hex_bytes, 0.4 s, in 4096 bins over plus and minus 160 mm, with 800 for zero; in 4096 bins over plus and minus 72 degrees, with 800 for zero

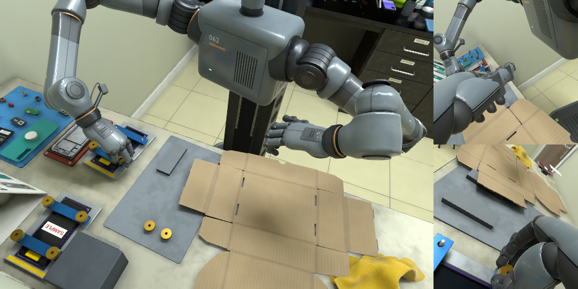R -240 647 477, 1 100 1, 83 0 -56, 13, tips 20 33 123, 25 58 123, 6 66 125, -14 43 57. L 212 513 413, 2 97 23, 88 9 -47, 0, tips 67 -95 79, 27 -81 105, 6 -85 111, -16 -79 106. Camera 1516, 4 77 64, 100 -5 0

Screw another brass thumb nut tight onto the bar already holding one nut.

8057FE8007FB7FB82EDDB7DB72984480A8278168008AA841800800800800800800800800800FFF800800800800800800800800800800800800
